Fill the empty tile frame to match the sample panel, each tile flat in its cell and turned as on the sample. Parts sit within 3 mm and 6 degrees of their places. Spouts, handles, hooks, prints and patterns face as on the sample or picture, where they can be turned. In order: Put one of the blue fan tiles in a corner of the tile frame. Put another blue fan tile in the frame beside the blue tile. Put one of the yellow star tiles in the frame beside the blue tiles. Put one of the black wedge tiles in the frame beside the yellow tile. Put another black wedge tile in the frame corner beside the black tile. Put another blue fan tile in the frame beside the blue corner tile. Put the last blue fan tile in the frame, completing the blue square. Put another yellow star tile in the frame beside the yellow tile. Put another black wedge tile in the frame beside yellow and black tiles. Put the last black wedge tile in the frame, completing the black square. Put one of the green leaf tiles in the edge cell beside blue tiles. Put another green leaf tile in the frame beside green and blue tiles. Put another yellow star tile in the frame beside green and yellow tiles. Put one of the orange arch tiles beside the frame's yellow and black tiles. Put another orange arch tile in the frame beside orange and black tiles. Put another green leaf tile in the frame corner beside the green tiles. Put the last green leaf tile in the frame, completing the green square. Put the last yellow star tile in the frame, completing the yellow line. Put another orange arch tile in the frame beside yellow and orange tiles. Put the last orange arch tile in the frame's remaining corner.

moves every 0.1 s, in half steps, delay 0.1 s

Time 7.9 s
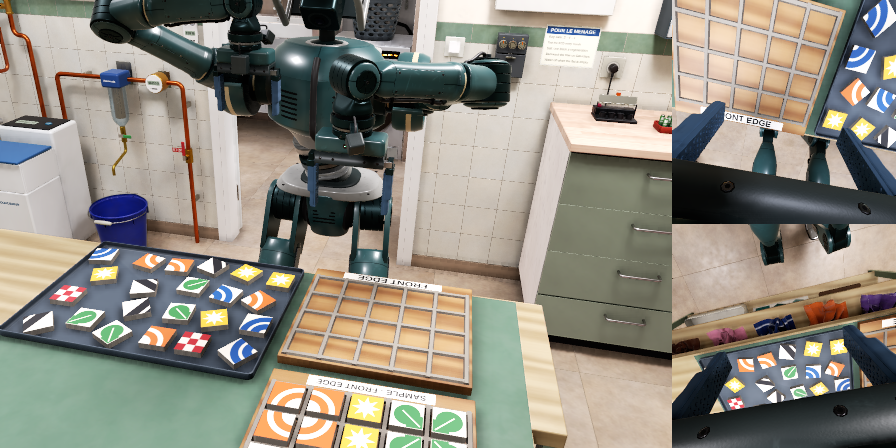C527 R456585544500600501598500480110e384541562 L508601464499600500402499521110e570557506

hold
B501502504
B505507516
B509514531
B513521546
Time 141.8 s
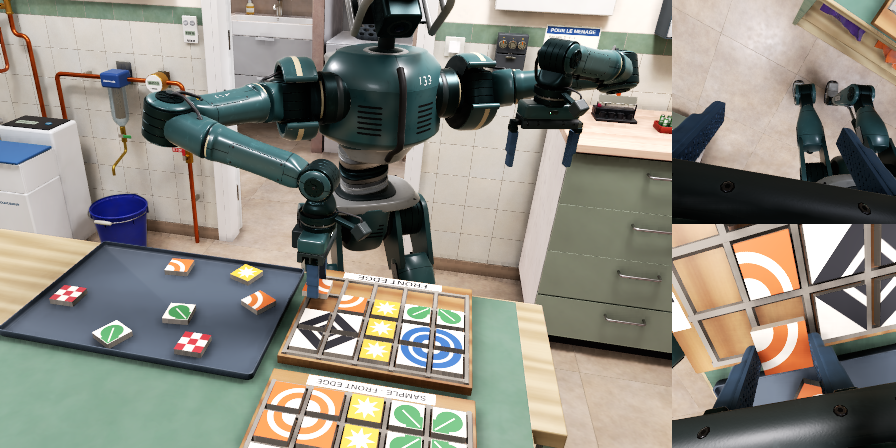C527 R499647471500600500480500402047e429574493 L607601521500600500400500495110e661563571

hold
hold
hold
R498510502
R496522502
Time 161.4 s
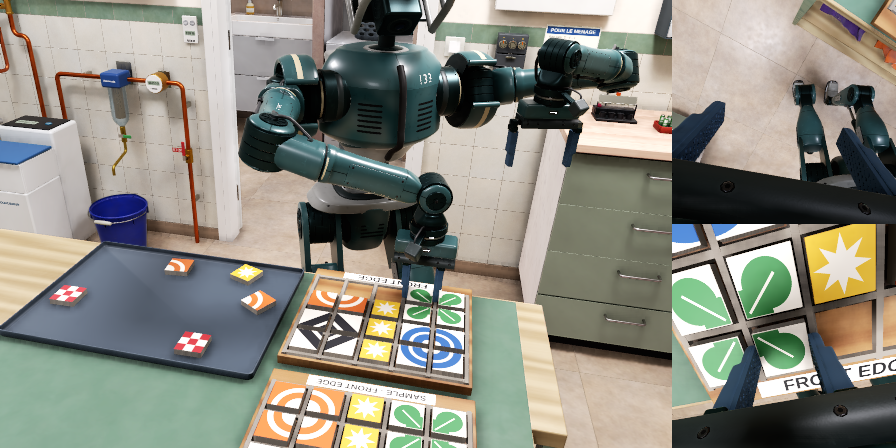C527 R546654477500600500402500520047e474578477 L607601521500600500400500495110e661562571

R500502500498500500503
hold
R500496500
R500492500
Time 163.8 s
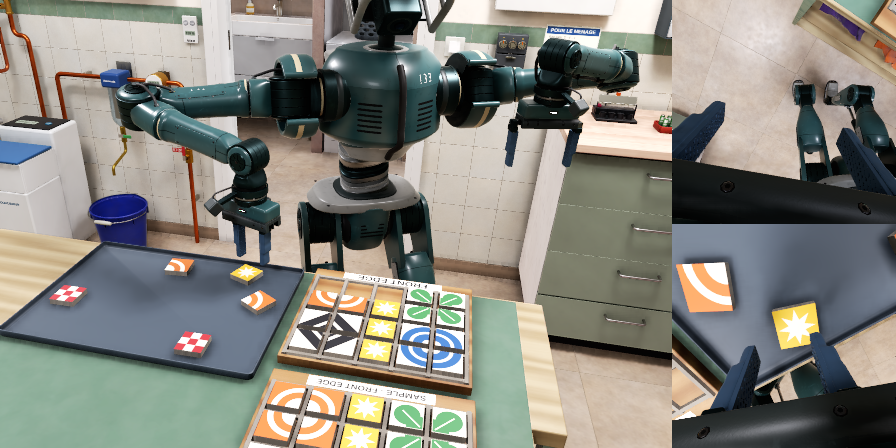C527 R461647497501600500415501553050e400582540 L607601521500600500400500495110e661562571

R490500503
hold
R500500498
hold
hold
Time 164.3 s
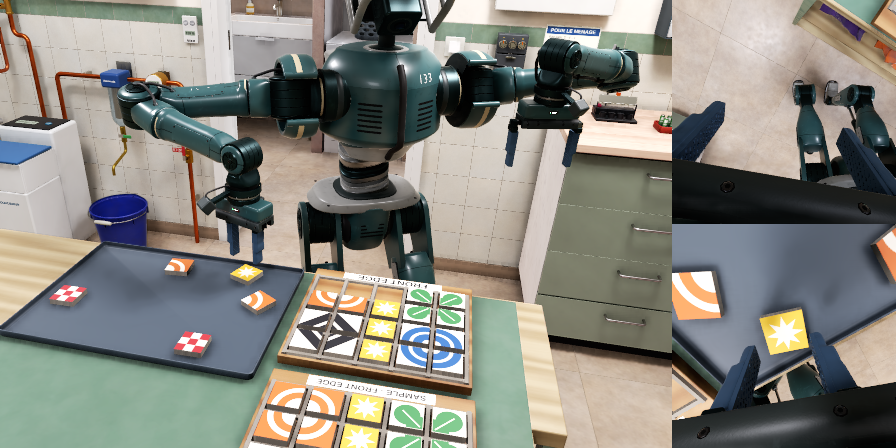C527 R460647497500600500415500553050e400582541 L607601521500600500400500495110e661562571

hold
R500510502500500500508
R500520502
R498528502
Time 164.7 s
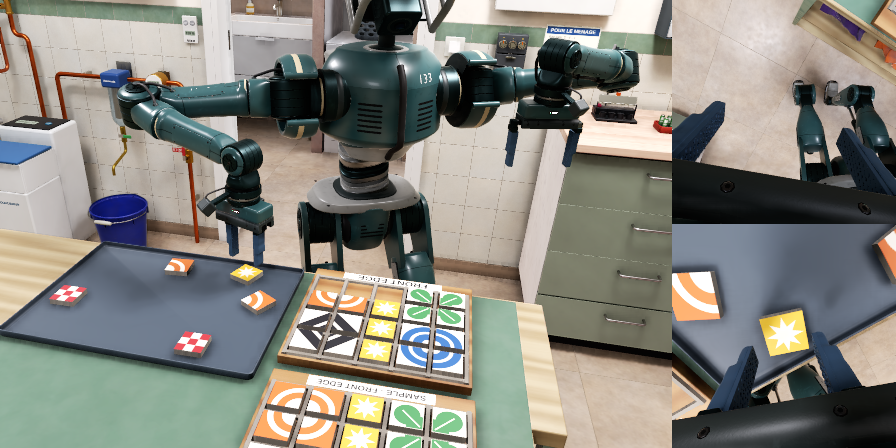C527 R460649497500600500415500553058e400582541 L607601521500600500400500495110e661562571

R498534502
R498532500
R500528500
R500522500
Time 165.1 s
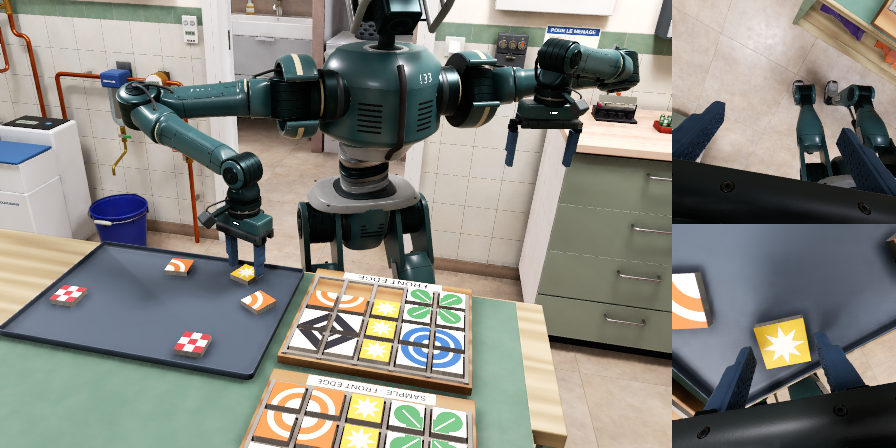C527 R460655497500600500415500553058e400581539 L607601521500600500400500495110e661562571

R500514500
R500506500
hold
hold
R500500500500500500480
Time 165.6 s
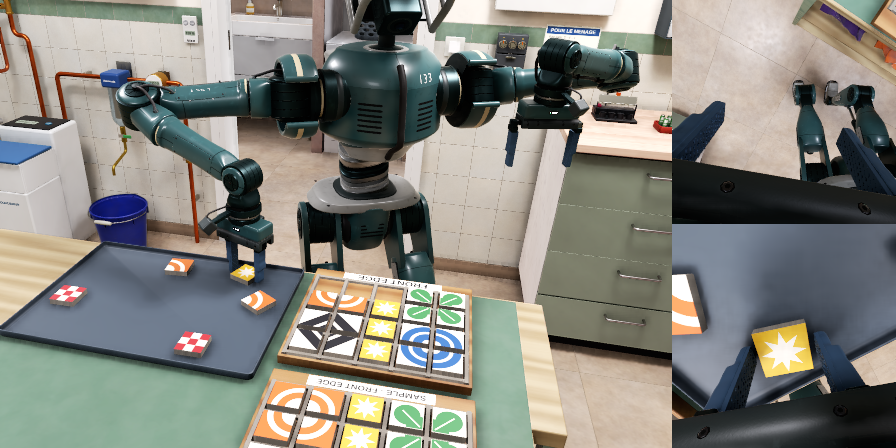C527 R460657497500600500415500553058e400581539 L607601521500600500400500495110e661562571

hold
hold
hold
R500498500
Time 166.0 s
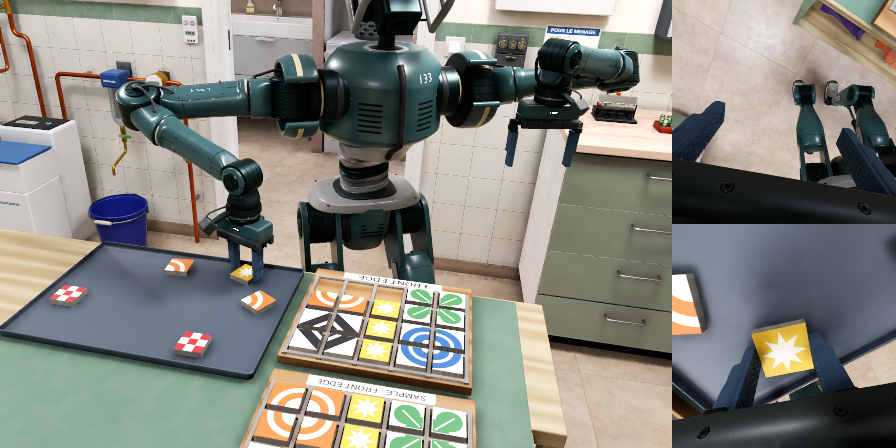C527 R460657497500600500415500553047e400581539 L607601521500600500400500495110e661562571

R500494500
R502484500
R502470500e501508510
R510462497
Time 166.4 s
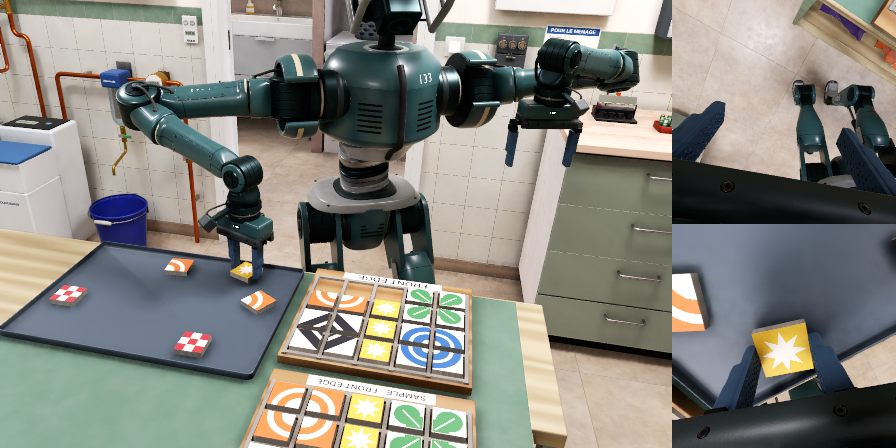C527 R460654497500600500415500553047e400582540 L607601521500600500400500495110e661562571

R526462494500498500500
R551468487500492500500
R579478479500488500500
R598488473500486500500
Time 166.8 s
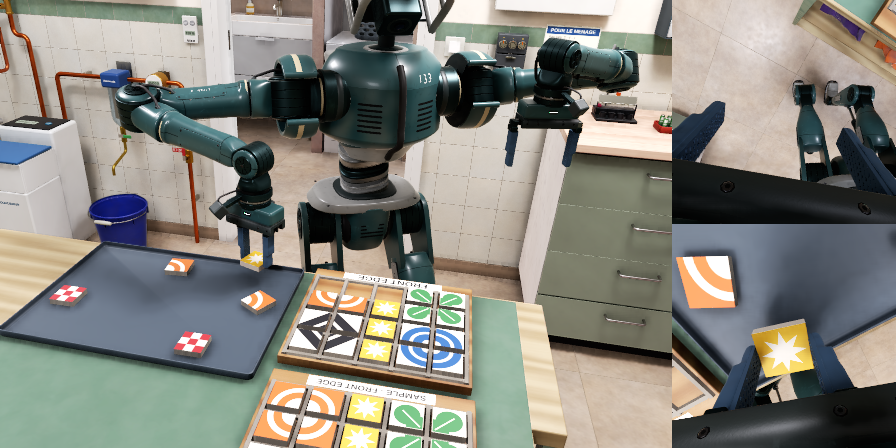C527 R470647495500600500413500549047e404579528 L607601521500600500400500495110e661562571

R608496471500484500500
R614498470500484498500e586468372
R616500470500484498500e598470383
R614498470498484498500
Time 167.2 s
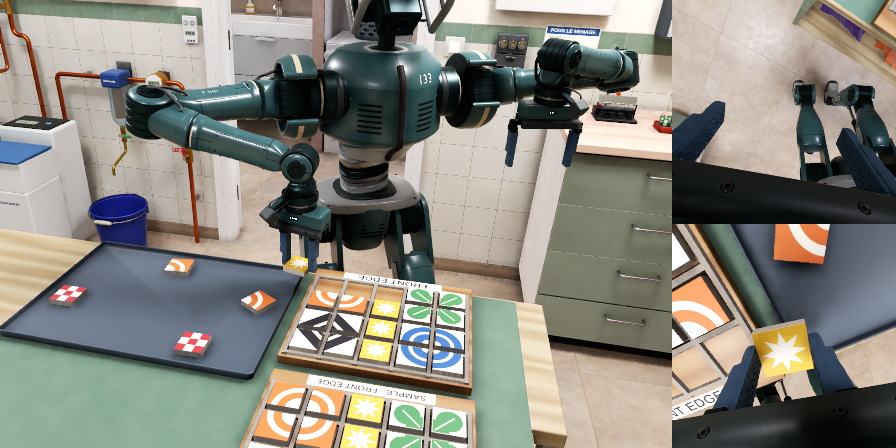C527 R493647489500600500408499538047e421573500 L607601521500600500400500495110e661562571

R614498470498484498500
R612500472500484498500
R612502472500484500500
R605502475500484500500e605496453
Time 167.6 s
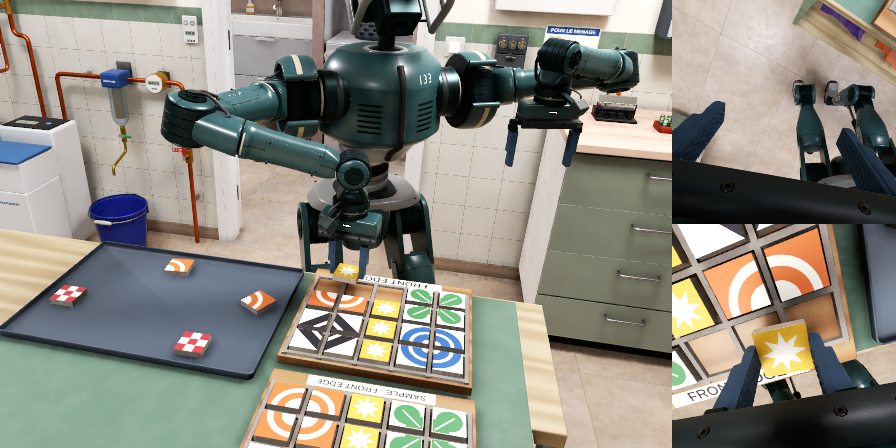C527 R514647484500600500404500529047e439572487 L607601521500600500400500495110e661562571

R589502478500486498500
R561502484500490498500
R533502490
R514498495
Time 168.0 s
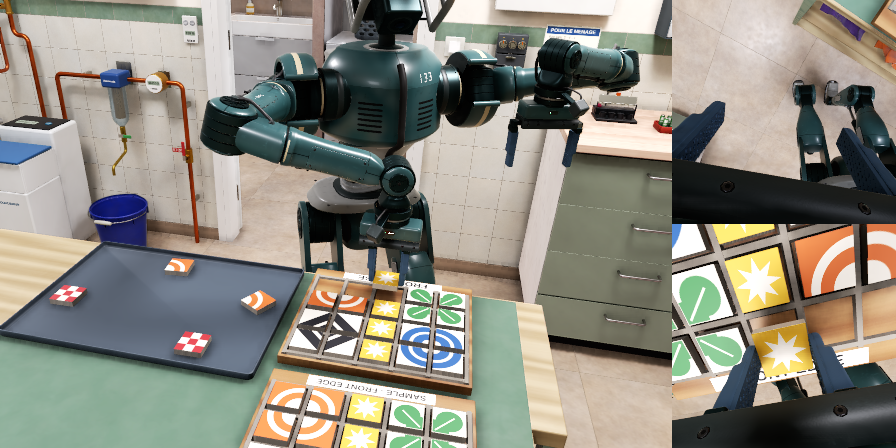C527 R531647480500600500402500520047e459572480 L607601521500600500400500495110e661562571

hold
R500500500
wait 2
R498510498
R498520498500498500500
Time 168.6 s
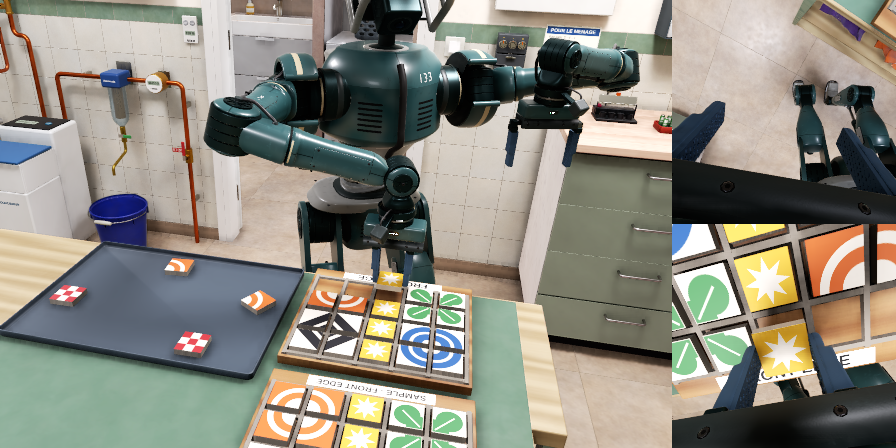C527 R532647480500600500402500520047e459573479 L607601521500600500400500495110e661562571

R498526498
R500526500
R500520500
R500512500
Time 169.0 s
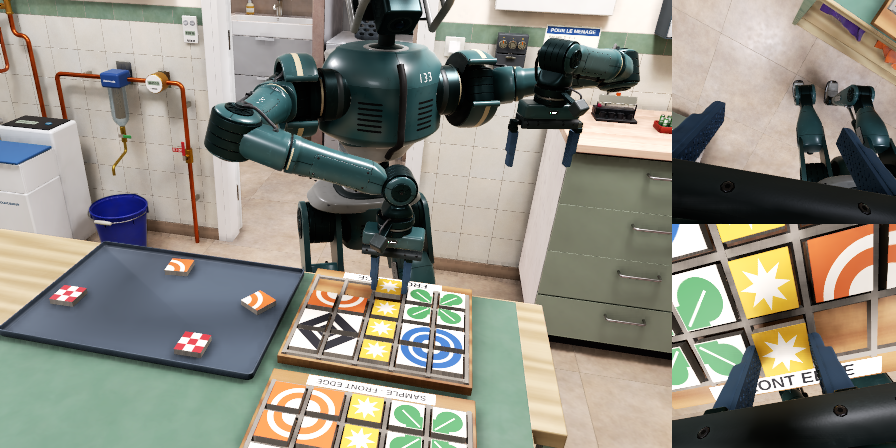C527 R531653479500600500402500519047e460575479 L607601521500600500400500495110e661562571

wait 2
R500500500
hold
R500500500500500500510
R500500500500500500503
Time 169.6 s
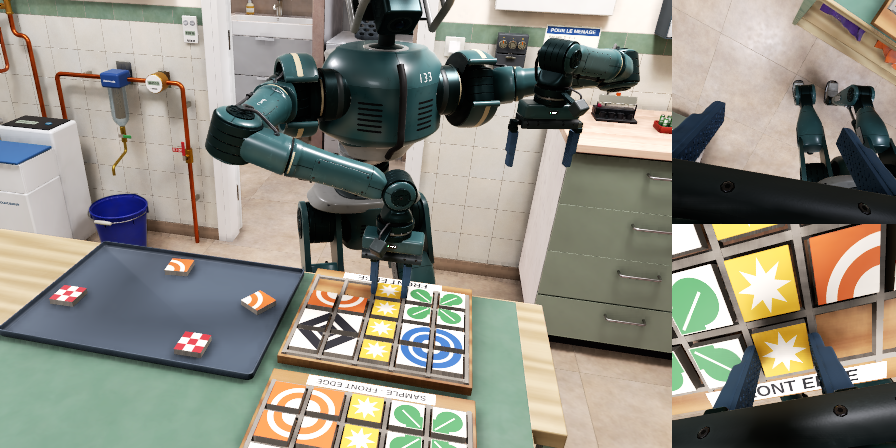C527 R531654479500600500402500519047e460576479 L607601521500600500400500495110e661562571

hold
R500496500
R500492500
R500484500
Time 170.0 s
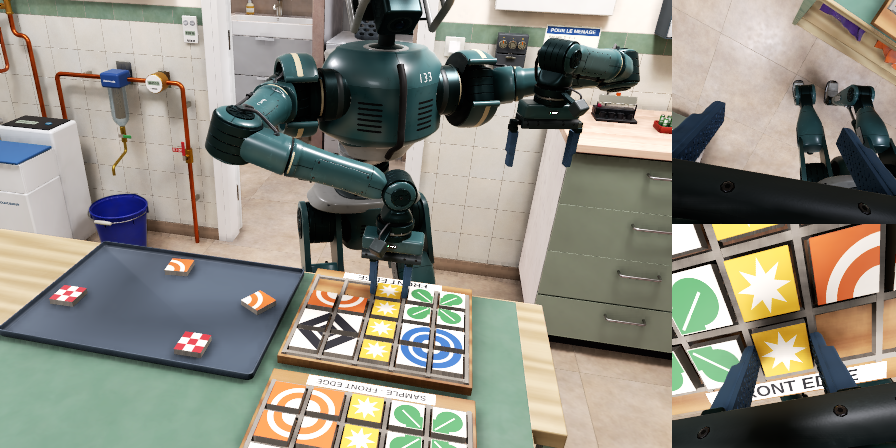C527 R531653479500600500402500519050e459575479 L607601521500600500400500495110e661562571

R496478500500502500500
R482474499500506500500
R462474497500510500500
R433482492500516500500
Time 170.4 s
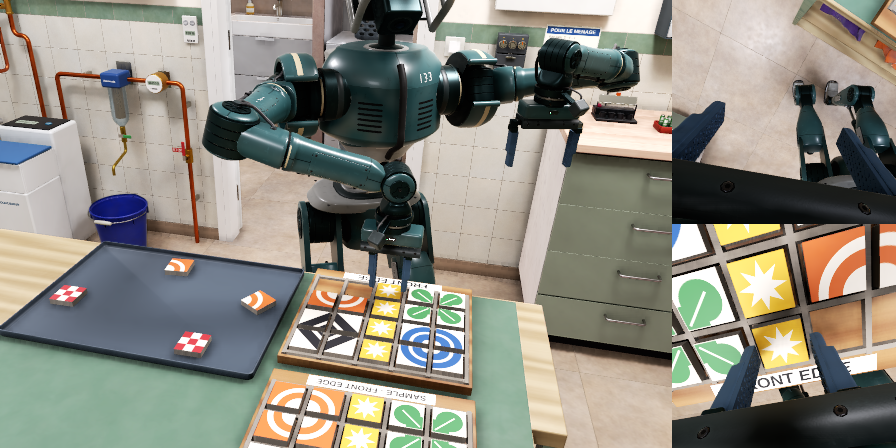C527 R529649479500600500402500522050e455573480 L607601521500600500400500495110e661562571

R409490492500522500500
R391496489500526500500e401492547
R383498490500528500500
R383500490500530502500
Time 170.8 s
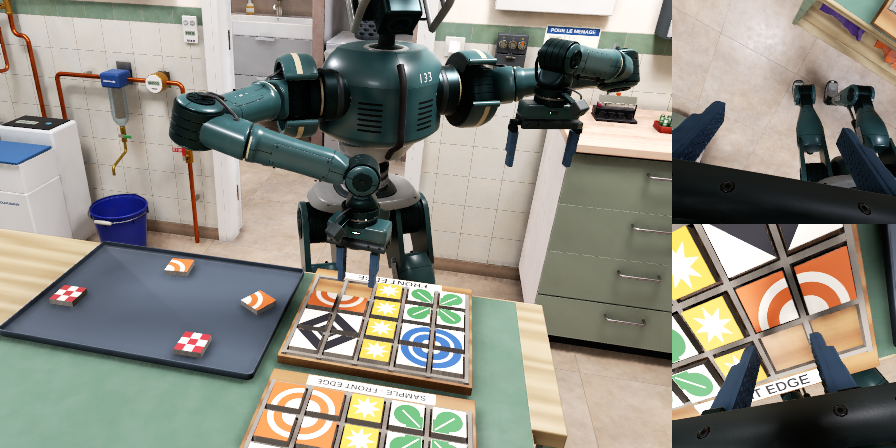C527 R509647477501600500407501538050e434572490 L607601521500600500400500495110e661562571

R383500490500530502500
R381502490500530502500
R385502492500528500500
R401500493500524500500
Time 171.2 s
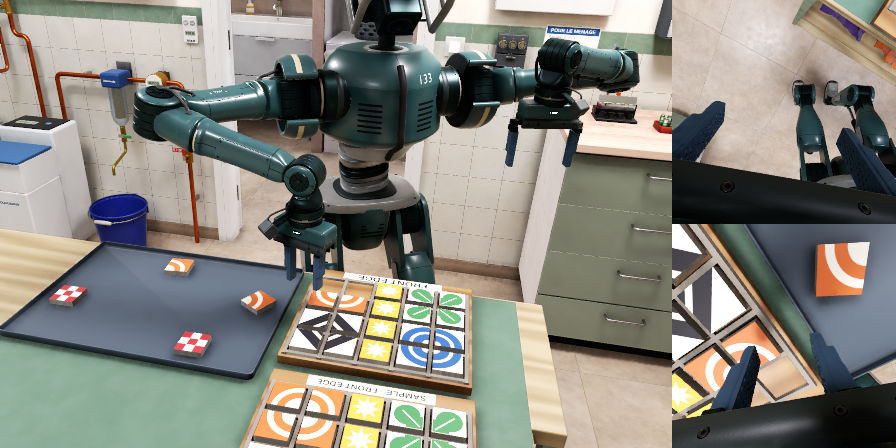C527 R485647475500600500418500557050e415575507 L607601521500600500400500495110e661562571

R421500493500520502500
R449500493500514502500
R474500496
R490500499
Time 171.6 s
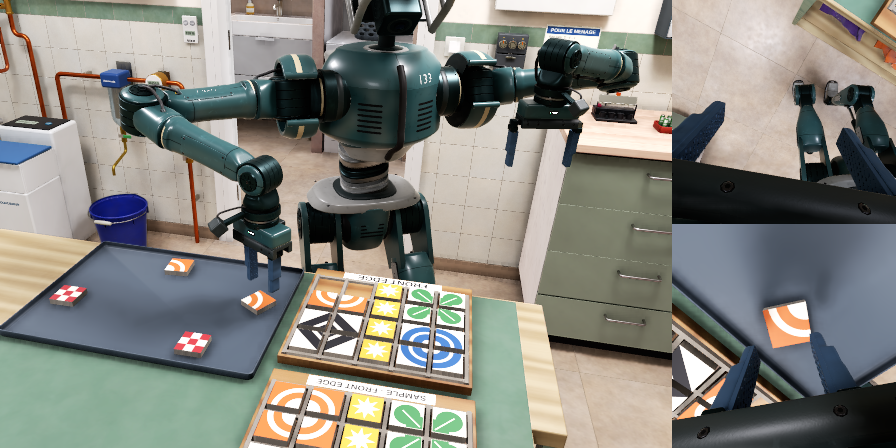C527 R470647473500600500426501567050e409577516 L607601521500600500400500495110e661562571

hold
hold
hold
R500510500500500500508
R500520500
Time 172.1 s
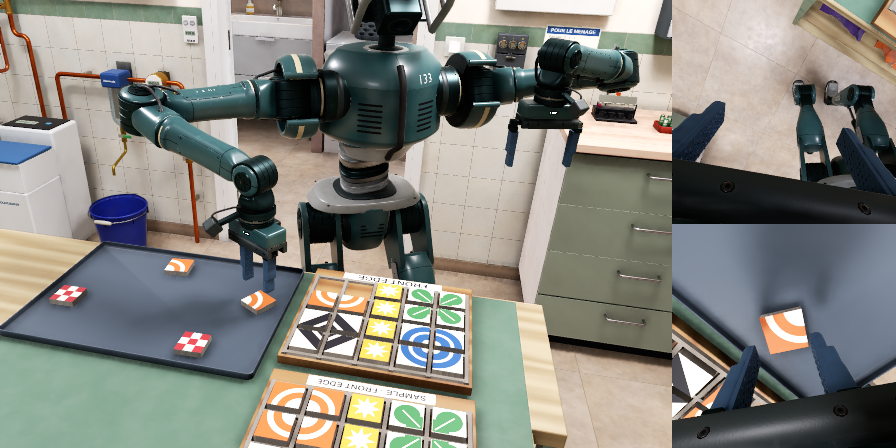C527 R469647473500600500426500567050e409577516 L607601521500600500400500495110e661562571

R498530500
R498534500
R498532500
R500528500e506500494
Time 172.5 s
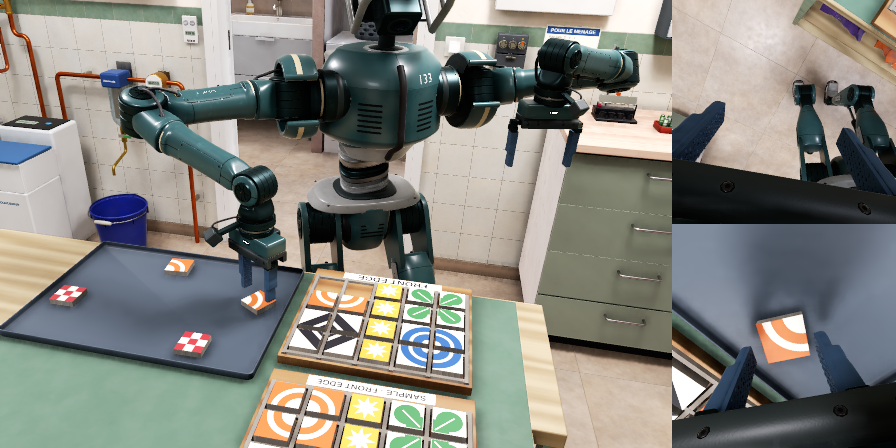C527 R469653473500600500426500567058e410578515 L607601521500600500400500495110e661562571

R500522500e506498494
R500514500e504500496
R500508500e502502500
R500502500e502500500
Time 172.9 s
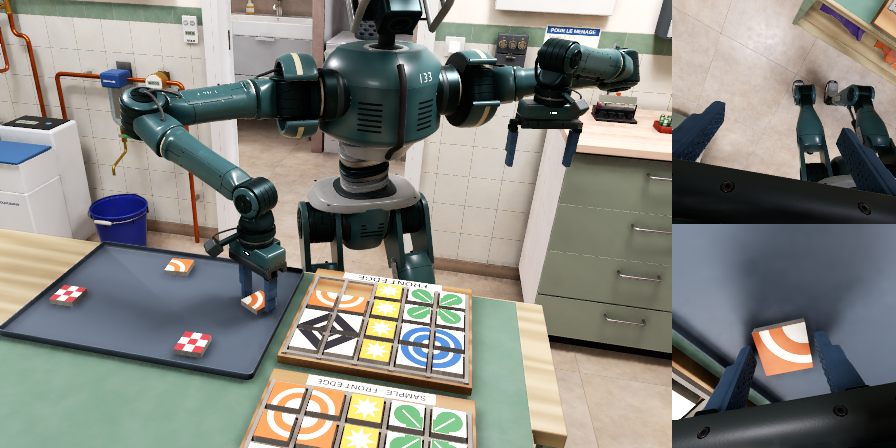C527 R469657473500600500426500567058e410578514 L607601521500600500400500495110e661562571

hold
hold
R500500500500500500480
hold
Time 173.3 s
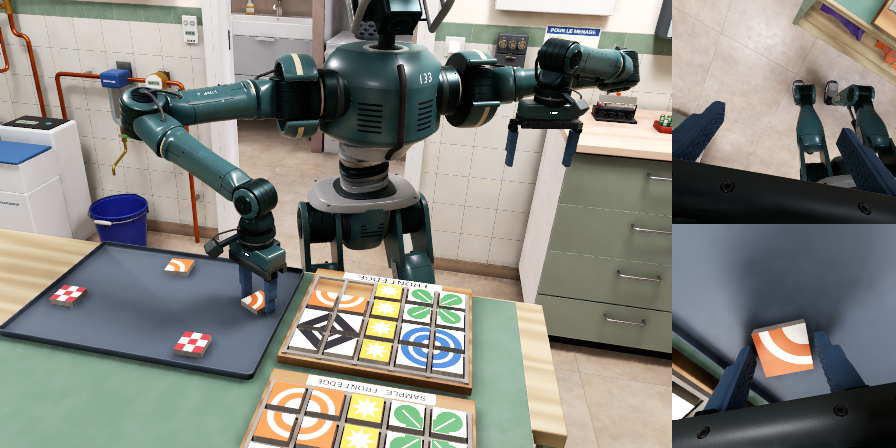C527 R469657473500600500426500567056e410578514 L607601521500600500400500495110e661562571

hold
hold
hold
R500496500
R500488500
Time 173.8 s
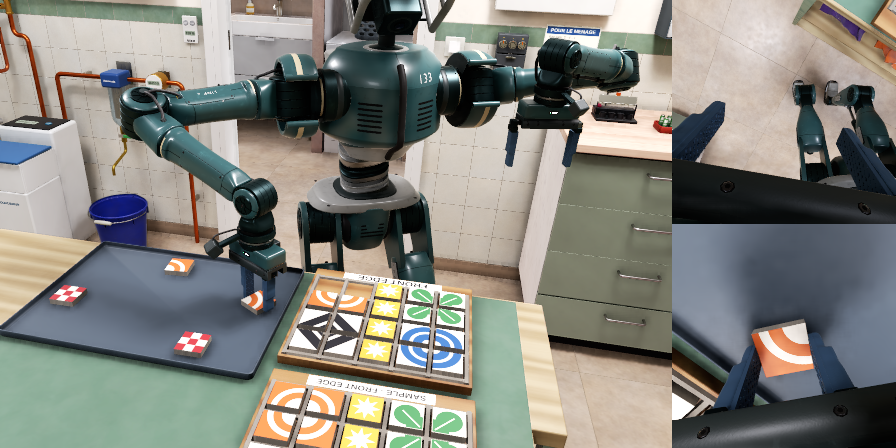C527 R469657473500600500426500567047e410578514 L607601521500600500400500495110e661562571

R502476500
R506466502500498500500
R518462505502494500500
R536462506500488500500
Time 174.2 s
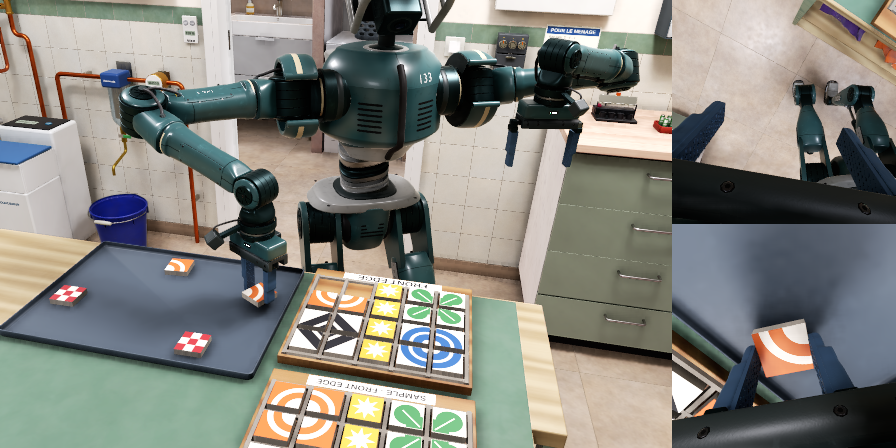C527 R471651474500600500425500566047e410577514 L607601521500600500400500495110e661562571

R565470512500480500500
R587484516500472500500e544480441
R606494519500468500500
R611498519500464500500
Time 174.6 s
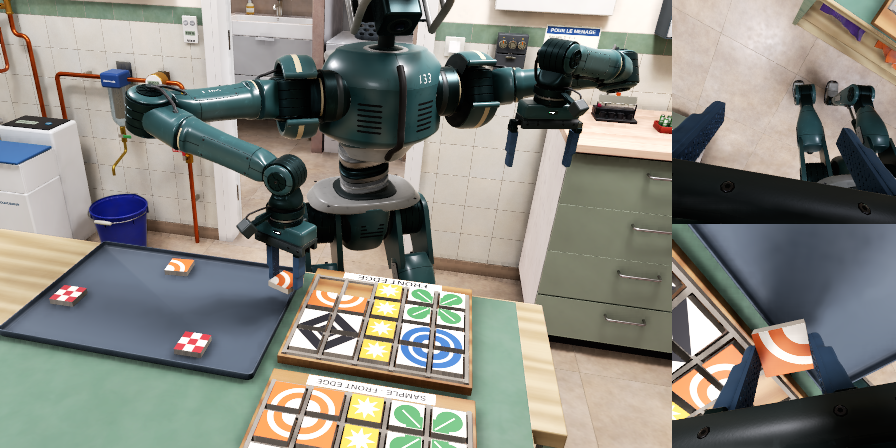C527 R488647477500600500414500551047e419573502 L607601521500600500400500495110e661563571

R614500520502464500500
R610502521500464498500
R595502518500470498500
R577502515500476498500e573494459
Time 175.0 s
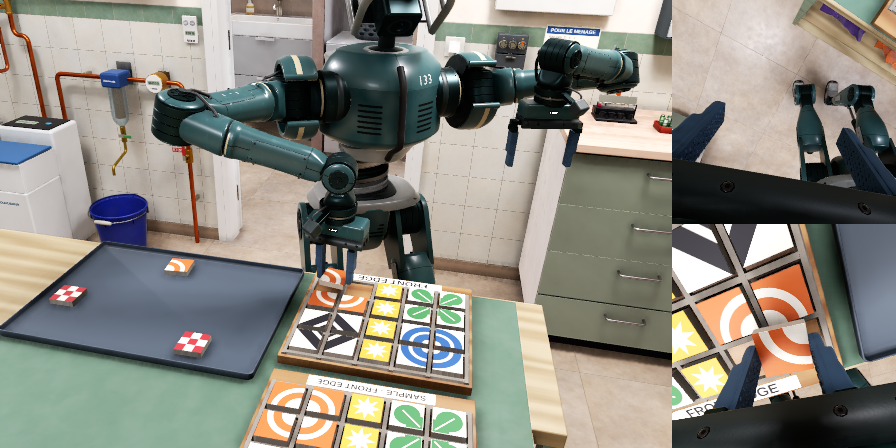C527 R510647481500600500404500527047e438572488 L607601521500600500400500495110e661563571

R549502511500484500500
R524502504500492500500
R508500501
hold
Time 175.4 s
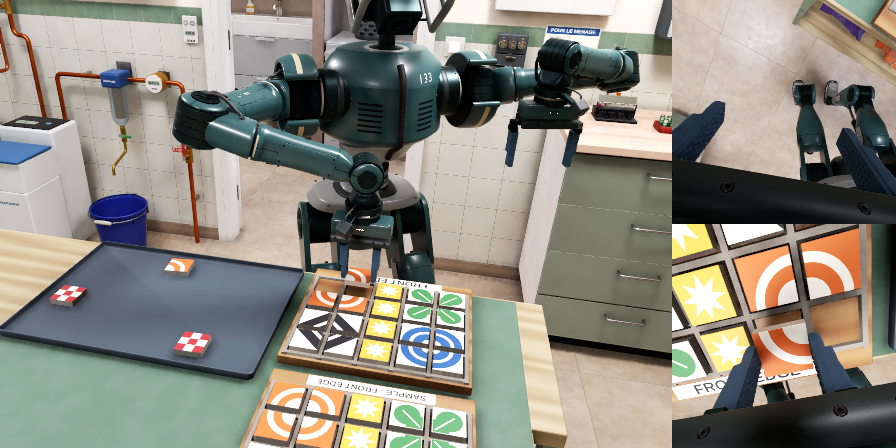C527 R517647483500600500402500520047e445571484 L607601521500600500400500495110e661562571

R500500500
hold
R500502500
R500510498
R500520498
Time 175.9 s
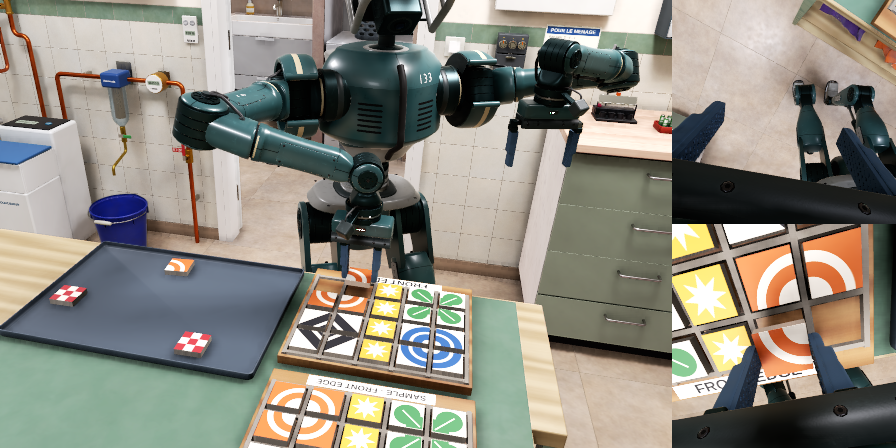C527 R517648483500600500402500520047e445572484 L607601521500600500400500495110e661562571

R498526500
R498526500
R500520500
R500512500
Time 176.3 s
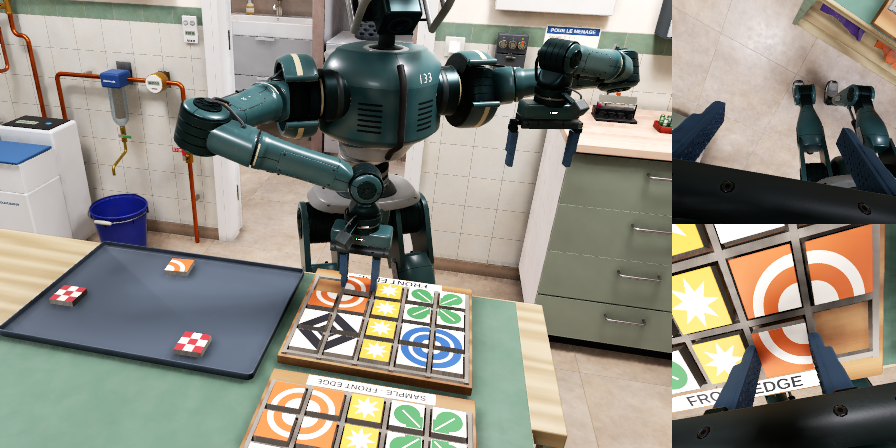C527 R517653483500600500402500520047e445575484 L607601521500600500400500495110e661562571

R500506500
hold
hold
R500502500500500500510
R500502500500500500503
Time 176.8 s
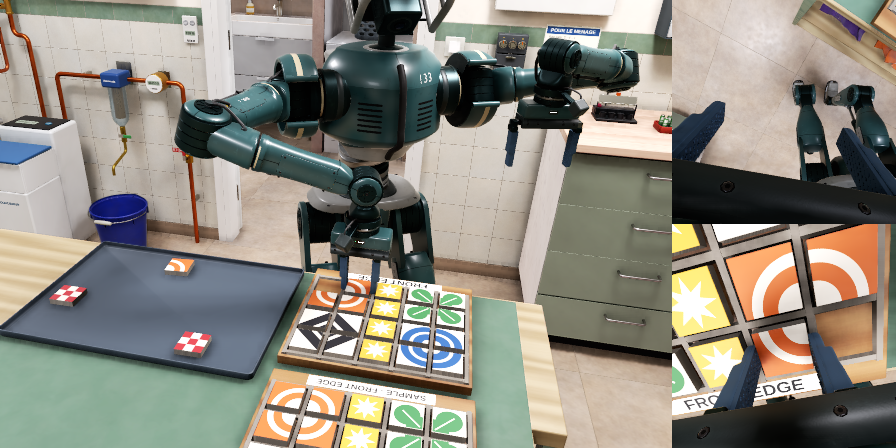C527 R517654483500600500402500520047e445575484 L607601521500600500400500495110e661562571

hold
R500498500
R500492500
R500482500
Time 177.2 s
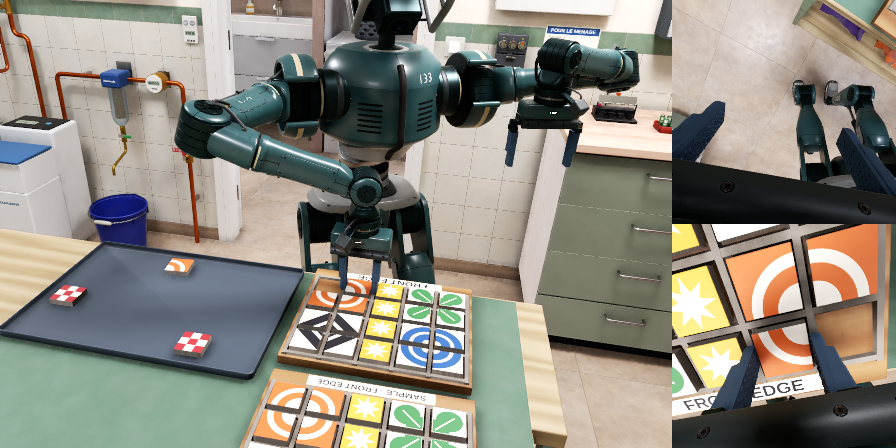C527 R517654483500600500402500520050e445575484 L607601521500600500400500495110e661562571

R496476500
R480474505
R460474509500498500500
R429480515
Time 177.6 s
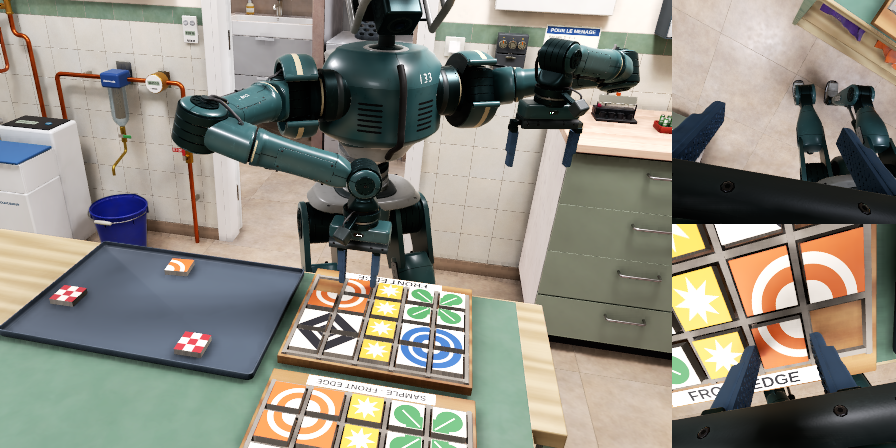C527 R514649483500600500402500520050e440572486 L607601521500600500400500495110e661562571

R401488521500496500500
R381496526e390502588
R374500529502496502500
R374500529502496502500
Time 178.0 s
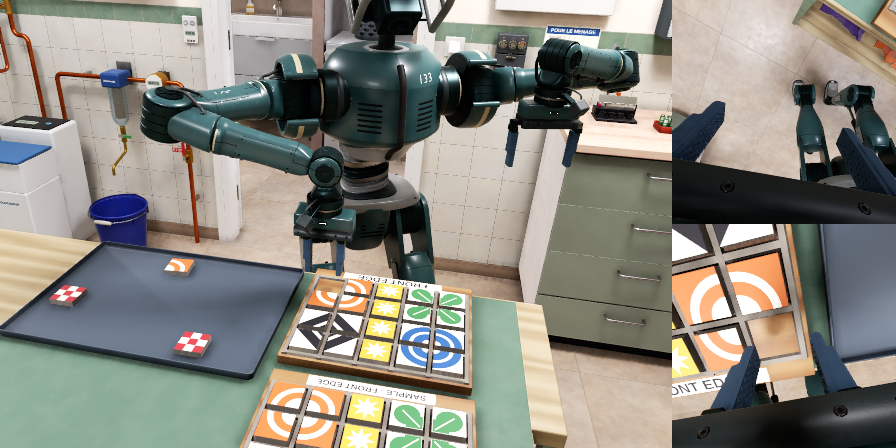C527 R493647488501600500402501518050e418573504 L607601521500600500400500495110e661562571

R372500529500494502500
R372502531
R374502529502496502500
R374500529502496502500
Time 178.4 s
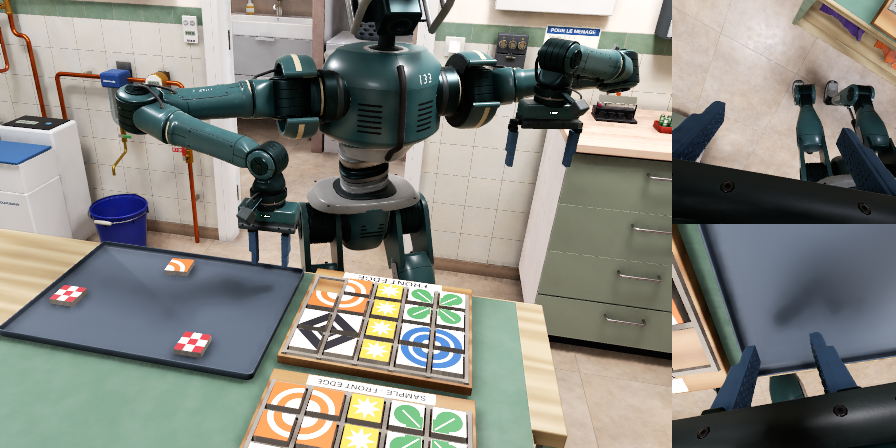C527 R466647494501600500401501514050e401581536 L607601521500600500400500495110e661562571

R372500529502494502500e482536652
R370502531e499536640
R378502528500496500500e510524620
R393502525500496500500e514512589
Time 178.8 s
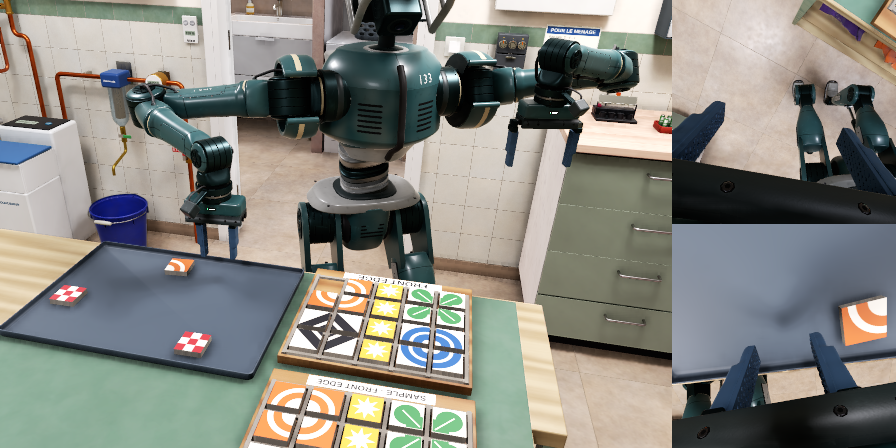C527 R440647499501600500401501511050e400588566 L607601521500600500400500495110e661562571

R413502520e512506561
R445502512500498502500e508504534
R472500506
R490500501
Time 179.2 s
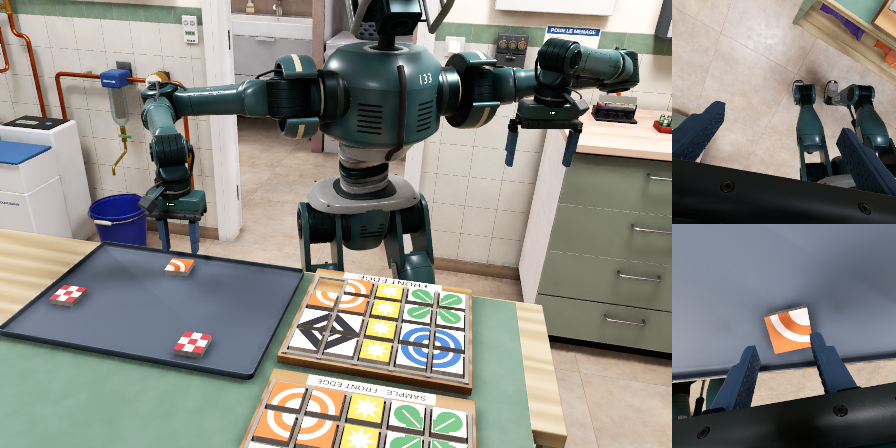C527 R424647502501600500400501509050e402589575 L607601521500600500400500495110e661562571

hold
hold
hold
R500510500500500500508
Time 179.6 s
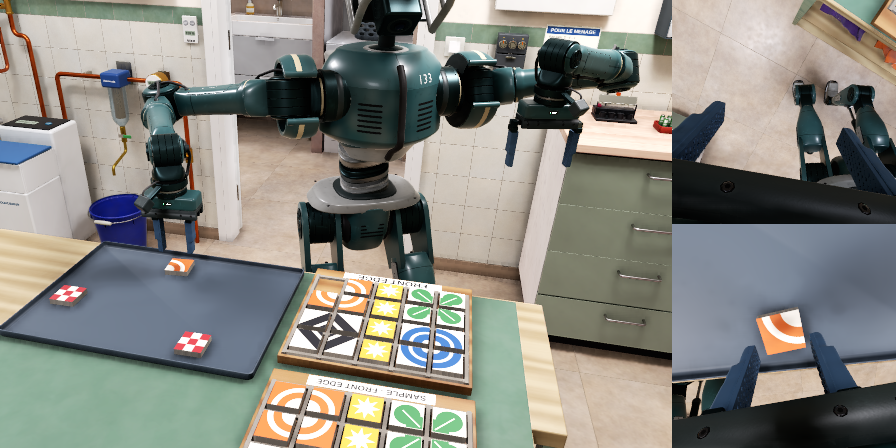C527 R423647502500600500400500509050e402589575 L607601521500600500400500495110e661562571

R502518500
R502528498
R502532496
R502532498
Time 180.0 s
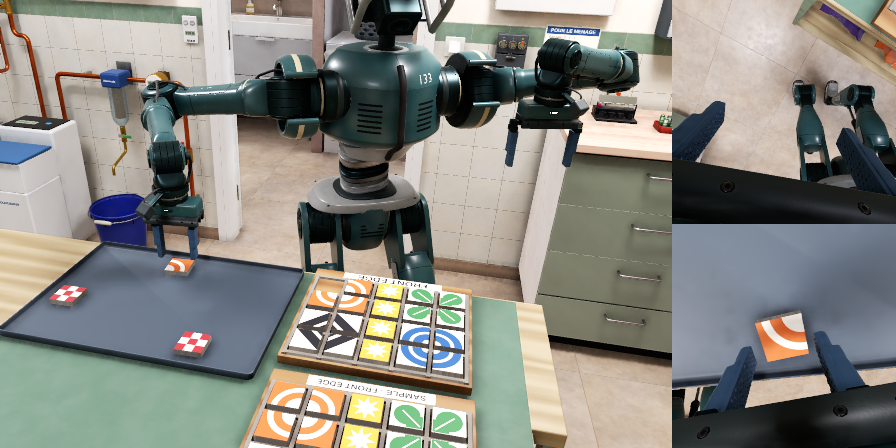C527 R424652502500600500400500509058e402589574 L607601521500600500400500495110e661562571

R502528500
R500520500e502508496
R500514500
R500506500500500500500
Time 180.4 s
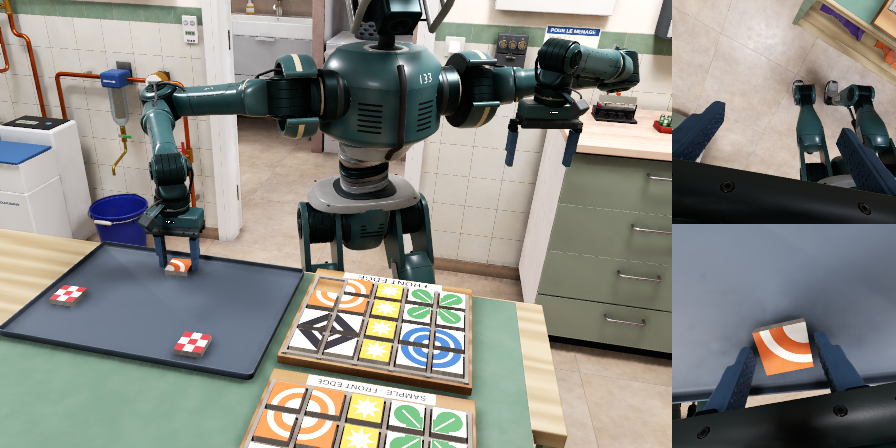C527 R424657502500600500400500509058e402589573 L607601521500600500400500495110e661562571

hold
hold
R500500500500500500480
hold
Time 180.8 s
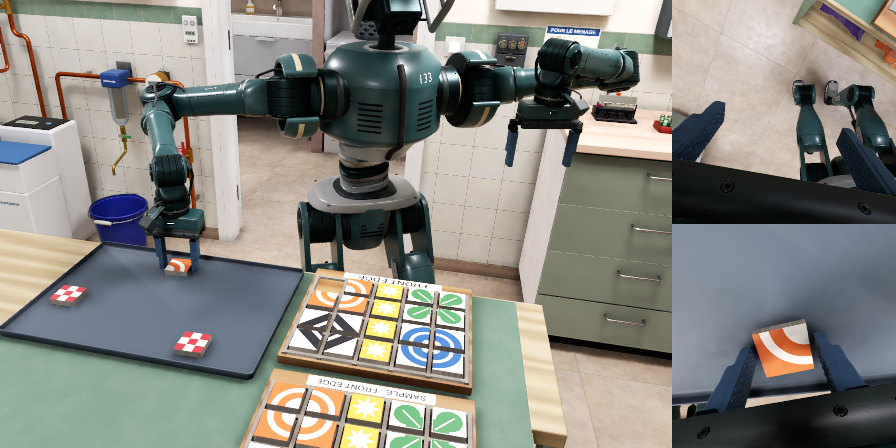C527 R424657502500600500400500509055e401589573 L607601521500600500400500495110e661562571

hold
hold
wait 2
R500498500
R500494500
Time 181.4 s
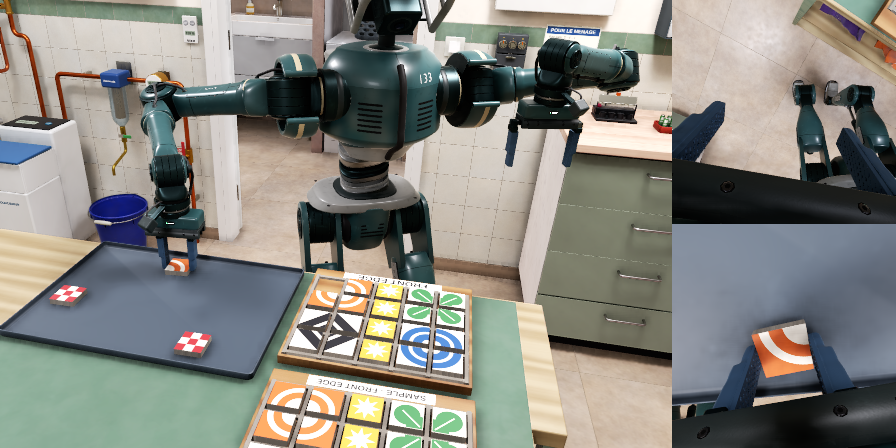C527 R424657502500600500400500509047e401589573 L607601521500600500400500495110e661562571

R500484500
R500472500
R512462499500494500500
R530460494500484500500
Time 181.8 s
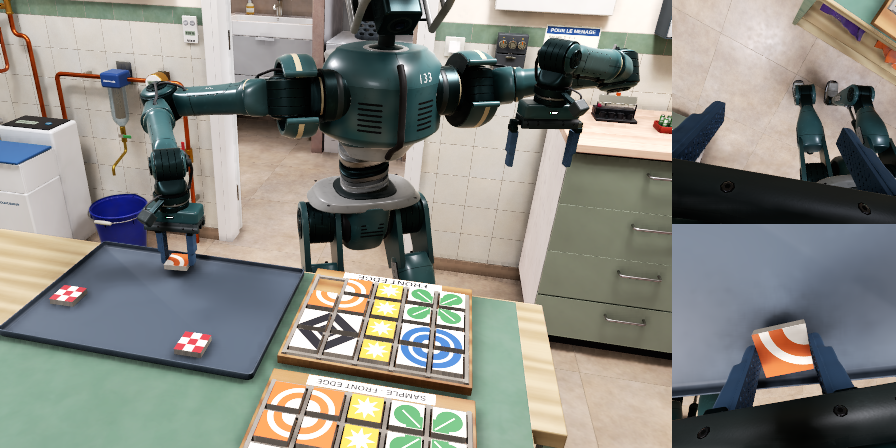C527 R425652502500600500400500507047e402589573 L607601521500600500400500495110e661562571

R555466486500470500500e492498466
R583478480502456500500e488494437
R605488475500444500500e488486411
R618496472500438500500e492478384
